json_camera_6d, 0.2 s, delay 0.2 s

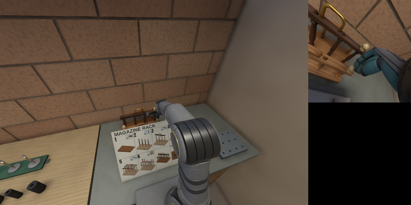R 26 104 735, 0 79 61, -3 -61 79, 0, tips 13 33 103, 20 45 105, 6 46 105. Base. Camera 719, 0 -79 -61
{"arm": {"position": [0.026, 0.104, 0.735], "rotation": [-1.000, 0.016, -0.022, -0.027, -0.610, 0.792], "gripper": 0.000, "thumb": [0.013, 0.033, 0.103], "index": [0.020, 0.045, 0.105], "middle": [0.006, 0.046, 0.105]}, "base": [0.000, 0.000, 0.000]}

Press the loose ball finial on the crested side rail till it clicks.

{"arm": {"position": [0.026, 0.112, 0.742], "rotation": [-1.000, 0.016, -0.022, -0.027, -0.610, 0.792], "gripper": 0.000, "thumb": [0.013, 0.032, 0.105], "index": [0.020, 0.047, 0.105], "middle": [0.005, 0.047, 0.105]}, "base": [0.000, 0.000, 0.000]}
